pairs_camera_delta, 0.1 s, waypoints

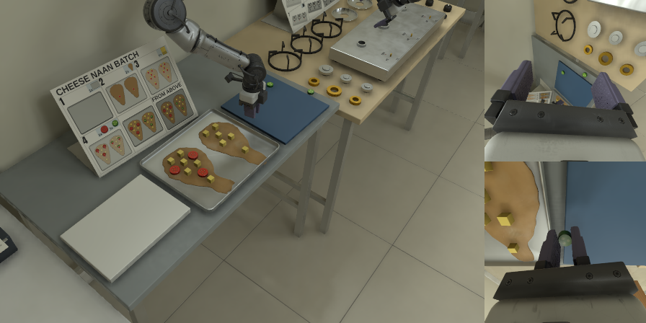R 34 -173 1543, 0 69 72, 47 -63 61, 20. L 456 -530 1579, -55 16 82, 53 82 20, 94. Base. Camera 1065, 1 -69 -72

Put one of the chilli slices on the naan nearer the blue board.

R: position x=-102 y=+52 z=-49 rotation rx=+0.0 ry=+6.0 rz=+6.3 grip=-2 | L: position x=+0 y=+0 z=+0 rotation rx=+0.4 ry=-0.4 rz=-0.7 | base forward=+0 left=+0 turn_left=+0.0
